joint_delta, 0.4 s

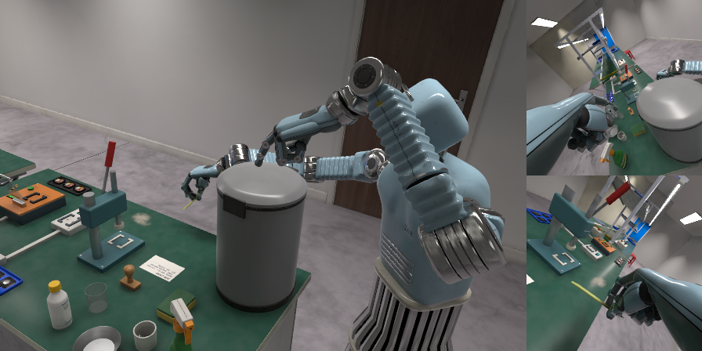R joints 26 62 -1 93 28 -76 48, 589 -520 145, -1 0 -100, 78 -63 0, 1, tips 16 80 126, 26 96 127, 6 98 127, -10 64 58, -22 62 51. L joints 108 64 -38 104 100 -93 42, 457 38 508, -16 -2 -99, -82 56 12, 0, tips 34 -119 86, 32 -167 127, 6 -63 69, -9 -58 63, -21 -58 57. Torso joints 330. Camera 732 729 840, -27 -86 -43, -96 27 6

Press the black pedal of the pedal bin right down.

R505559548504650529355499t501508498i499494498m500495499r500501500l501500500 L340561583645608581412500i500500499m500501500r500500501l500500500
